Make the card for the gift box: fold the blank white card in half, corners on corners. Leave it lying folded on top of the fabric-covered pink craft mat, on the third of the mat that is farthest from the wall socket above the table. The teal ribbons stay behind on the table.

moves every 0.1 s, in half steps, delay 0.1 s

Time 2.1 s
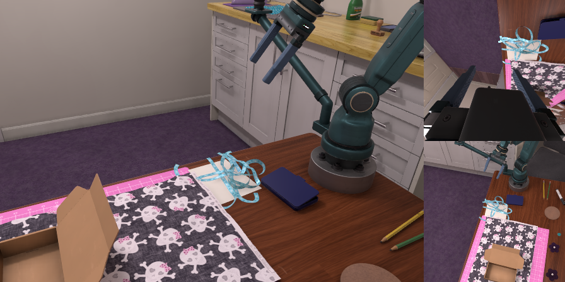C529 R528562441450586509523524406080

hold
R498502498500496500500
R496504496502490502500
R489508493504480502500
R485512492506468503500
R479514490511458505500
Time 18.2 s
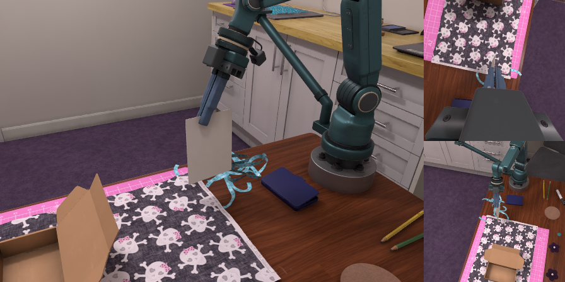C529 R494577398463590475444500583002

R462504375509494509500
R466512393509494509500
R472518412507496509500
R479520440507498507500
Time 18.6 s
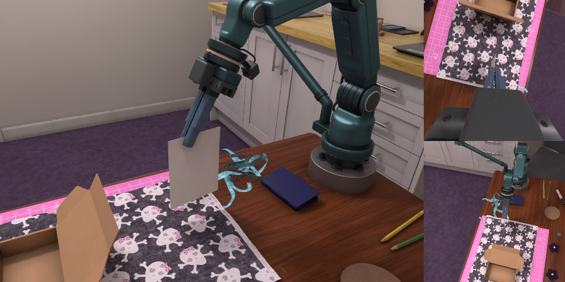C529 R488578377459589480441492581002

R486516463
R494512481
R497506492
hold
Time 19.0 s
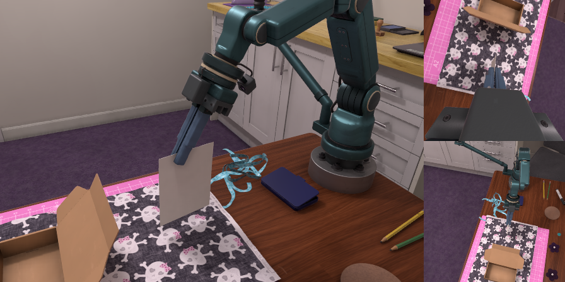C529 R486580372458589481441489580002

hold
hold
R500508500500500498500
R500516500498500496500
R500528500
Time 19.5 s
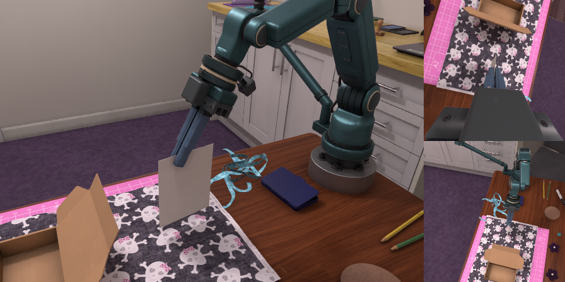C529 R486581372458589481441490580002

R498538502500500496500
R498540504508500503500
R497538506519500510500
R497532506530500519500
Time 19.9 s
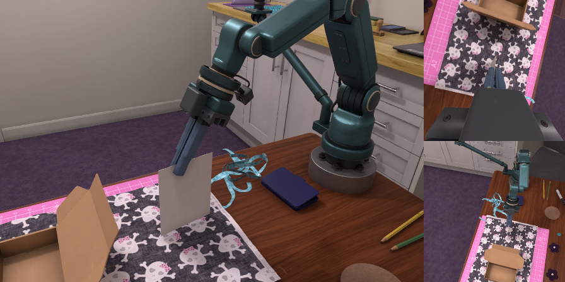C529 R485587373458589484442487580002

R497528506537498526500
R494524505539498530500
R494524505539498530500
R494528505539498530500
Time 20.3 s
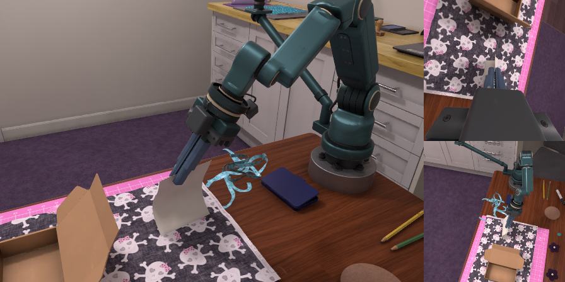C529 R485591374447585500444465575002

R493534507542500532500
R493540507542500532500
R491548507540500532500
R492556505537498530500
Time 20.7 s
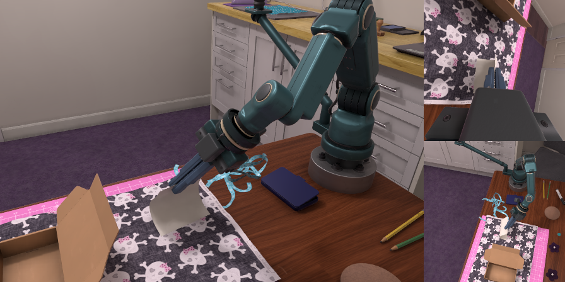C529 R484598375432570521454437562002

R494562505535498528500
R498564500531498525500
R500564498524498520500
R502560496518498514500
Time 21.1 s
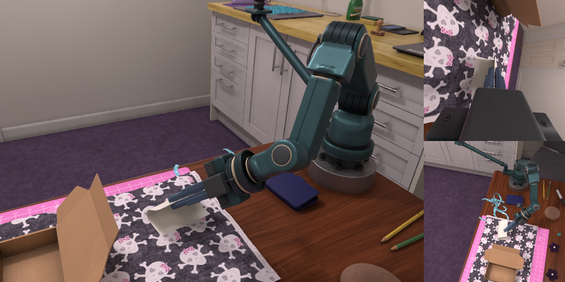C529 R483607376423556531463422550002

R504550496
R502532498
R500510500500500500500
R495486507496500496500
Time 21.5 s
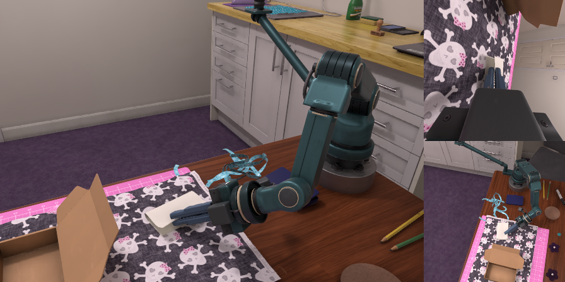C529 R484615375421551534466417545002

R491468511489500491510
R488460515480500484507
R488462517472500479511
R490474515465500476500
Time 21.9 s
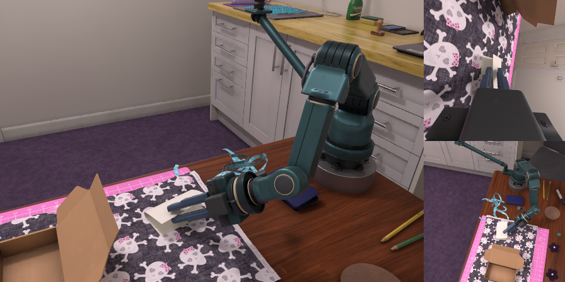C529 R482610377424557530462423551013

R493488511461500472516
R497502506461502470500
R498510502462502468510
R498512500468504467500
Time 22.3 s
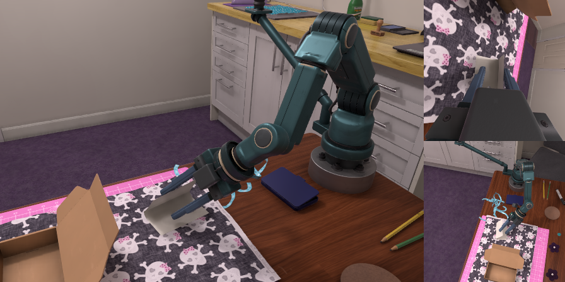C529 R481609379436576515450445567049

R498510496472504469500
R498508496478504468509
R497506494480504468500
R499508494482504468509
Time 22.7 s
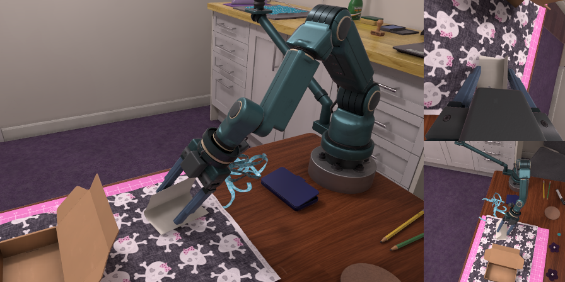C529 R480610379451587505444464575058

R501508492482504464500
R503510492482506460504
R505508489482504462500
R505506489484502467500
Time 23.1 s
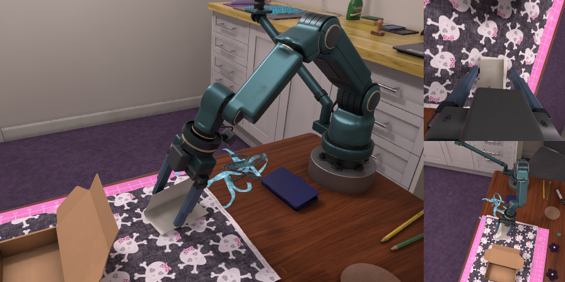C529 R480611378467594499442480579071

R503502492490500479500
R501500494493500489500
hold
R500500498
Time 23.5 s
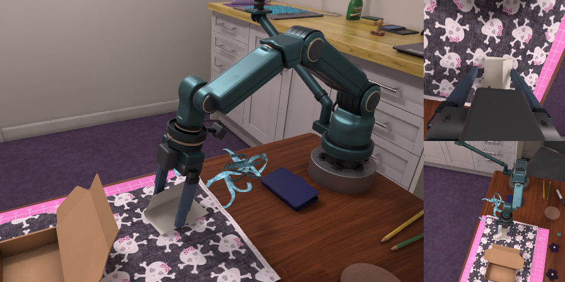C529 R481611377479597493441492580071

hold
hold
R498506502495500490500
R496512504488500483500
R498524502484500480500
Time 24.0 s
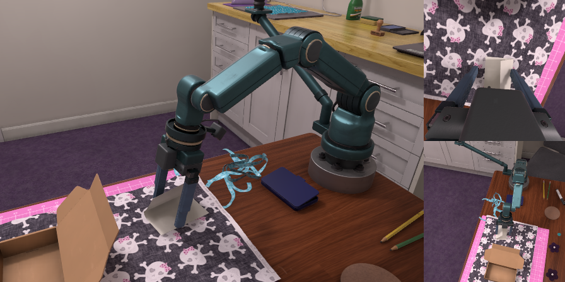C529 R480612377481598492440495580071

R502532498484500482500
R504532498489500487500
R502528498493500493500
R502520498
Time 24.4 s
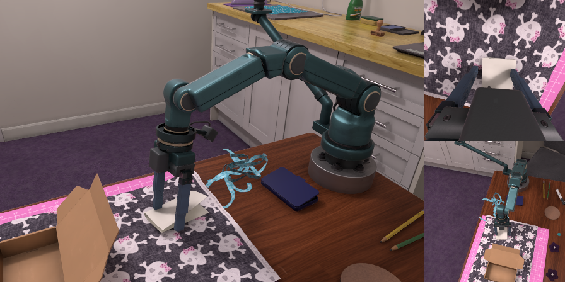C529 R480616377490598484441507580071

hold
hold
hold
R504492502
R509474505
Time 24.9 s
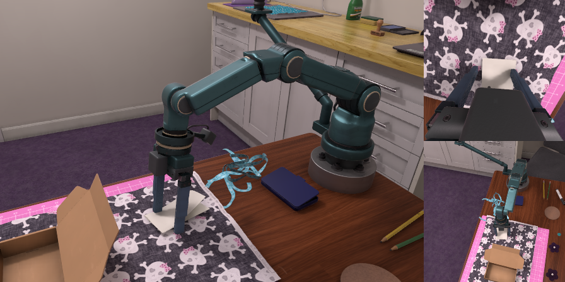C529 R480617377491598484441508580071

R526462517
R548462531
R562480537
R564502537
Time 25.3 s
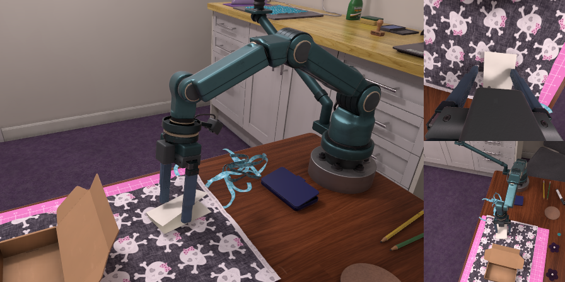C529 R486612381491598483441508580071

R549522527
R528534515
R513534507
R504530502
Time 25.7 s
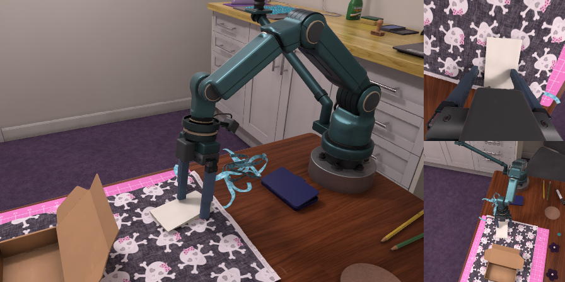C529 R492616384491598483441508580071

hold
R502512500
hold
hold
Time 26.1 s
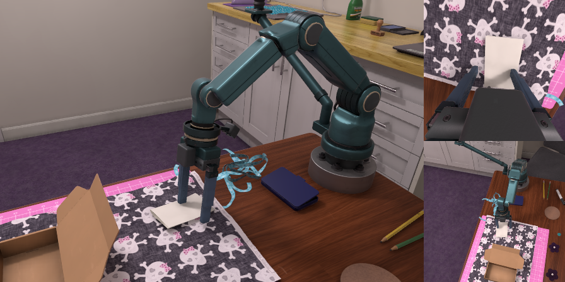C529 R492617384490598484441507580070

R504502500
R502492500
R502474502498500500500
R502452502496500504500
R509430505495500513500
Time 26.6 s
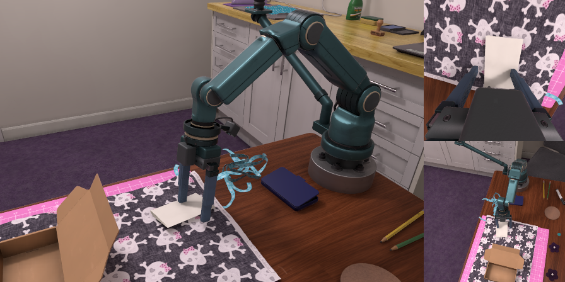C529 R492615385490598483440508580071

R515416508492502521500
R523408510491502527500
R527408511489502531500
R523422510491500527500
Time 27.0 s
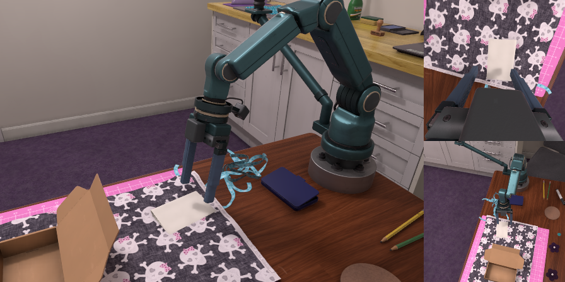C529 R495602386479595479441504580071

R519442508494500521500
R511466505497500512500
hold
hold
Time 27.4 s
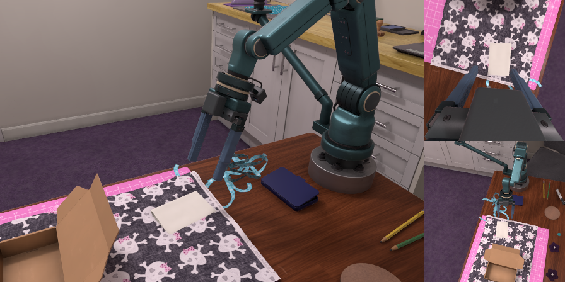C529 R498592387467592476440500580071

hold
hold
hold
hold
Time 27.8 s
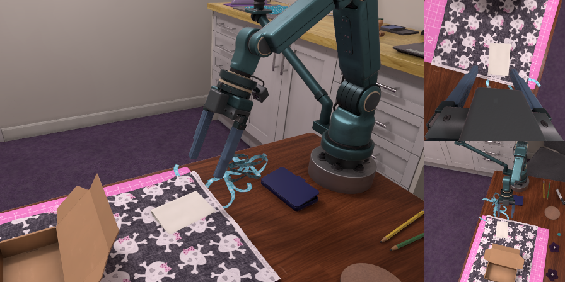C529 R498592387467591476440500580071

hold
hold
hold
hold
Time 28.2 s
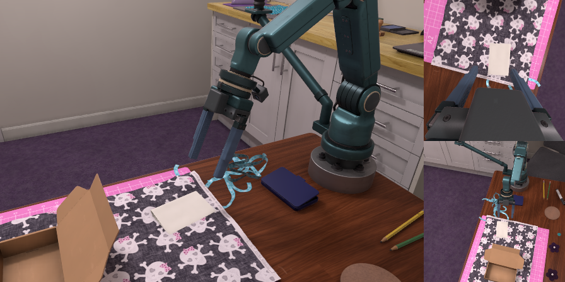C529 R498592387467591476440500580071

done
